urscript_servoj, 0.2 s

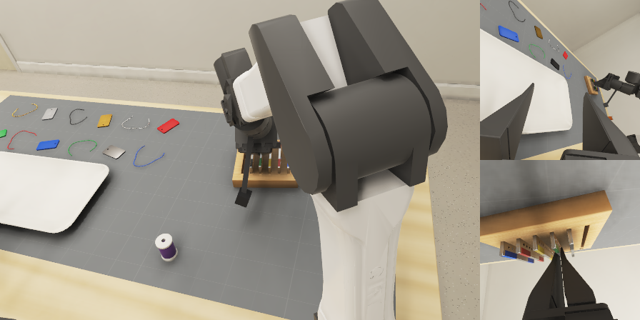R joints 27 11 119 10 107 19, 450 -140 39, 67 2 -74, -4 100 -1, 3. L joints -61 -2 145 61 19 107, 301 375 120, 76 -57 -30, -28 -71 65, 75. Camera -74 -237 527, 70 19 -69, 16 -98 -11
servoj([0.4735, 0.2006, 2.0726, 0.1792, 1.8625, 0.3252]) # right
rq_move(244) # right
servoj([-1.0670, -0.0262, 2.5298, 1.0653, 0.3337, 1.8721]) # left
rq_move(0) # left

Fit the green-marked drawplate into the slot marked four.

servoj([0.4795, 0.1834, 2.1112, 0.1287, 1.8757, 0.3248]) # right
rq_move(255) # right
